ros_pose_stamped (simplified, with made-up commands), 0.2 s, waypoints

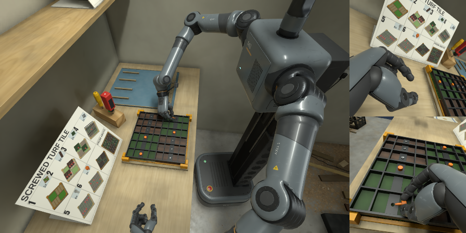R 435 -103 914, -43 10 -90, 39 92 -8, 0, tips 16 36 123, 24 57 124, 6 45 64, -13 42 57. L 543 404 1009, -16 -90 -41, -98 10 18, 11, tips 17 -27 123, 25 -65 125, 6 -44 75, -13 -40 67. Base. Camera 448 561 1726, -3 -63 -77, -100 5 0
right_pose: {position: {x: 0.4350, y: -0.1031, z: 0.9136}, orientation: {x: -0.201, y: -0.953, z: -0.006, w: 0.227}}
right_gripper: {position: 0.0000}
right_thumb: {thumb_x: 0.0158, thumb_y: 0.0361, thumb_z: 0.1228}
right_index: {index_x: 0.0244, index_y: 0.0569, index_z: 0.1241}
right_middle: {middle_x: 0.0056, middle_y: 0.0447, middle_z: 0.0640}
right_ring: {ring_x: -0.0135, ring_y: 0.0419, ring_z: 0.0569}
left_pose: {position: {x: 0.5430, y: 0.4039, z: 1.0088}, orientation: {x: 0.598, y: -0.587, z: 0.307, w: 0.450}}
left_gripper: {position: 0.0110}
left_thumb: {thumb_x: 0.0168, thumb_y: -0.0272, thumb_z: 0.1233}
left_index: {index_x: 0.0252, index_y: -0.0653, index_z: 0.1249}
left_middle: {middle_x: 0.0056, middle_y: -0.0440, middle_z: 0.0746}
left_ring: {ring_x: -0.0131, ring_y: -0.0405, ring_z: 0.0667}
base: {forward: 0.0000, left: 0.0000, turn_left: 0.000}

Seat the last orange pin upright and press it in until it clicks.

right_pose: {position: {x: 0.4352, y: -0.1030, z: 0.9155}, orientation: {x: -0.201, y: -0.953, z: -0.007, w: 0.227}}
right_thumb: {thumb_x: 0.0177, thumb_y: 0.0449, thumb_z: 0.1199}
right_index: {index_x: 0.0235, index_y: 0.0485, index_z: 0.1205}
right_middle: {middle_x: 0.0056, middle_y: 0.0447, middle_z: 0.0630}
right_ring: {ring_x: -0.0135, ring_y: 0.0429, ring_z: 0.0559}
left_pose: {position: {x: 0.5437, y: 0.4035, z: 1.0094}, orientation: {x: 0.595, y: -0.587, z: 0.310, w: 0.452}}
left_thumb: {thumb_x: 0.0162, thumb_y: -0.0264, thumb_z: 0.1231}
left_index: {index_x: 0.0253, index_y: -0.0658, index_z: 0.1248}
left_middle: {middle_x: 0.0056, middle_y: -0.0440, middle_z: 0.0739}
left_ring: {ring_x: -0.0131, ring_y: -0.0405, ring_z: 0.0668}
base: {forward: 0.0000, left: 0.0000, turn_left: 0.001}
